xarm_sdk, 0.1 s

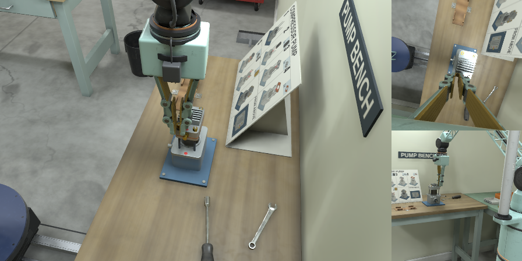R 893 124 186, 0 0 -100, 100 10 0, 9. Base. Camera 1027 -374 725, -12 67 -74, 98 20 2
arm.set_servo_cartesian([892.7, 124.3, 186.4, 179.9, 0.2, 95.7])
arm.set_gripper_position(46)
base.move(0.0, 0.0, 0.0)

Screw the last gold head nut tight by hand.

arm.set_servo_cartesian([888.7, 124.6, 186.4, 179.9, 0.2, 76.2])
arm.set_gripper_position(34)
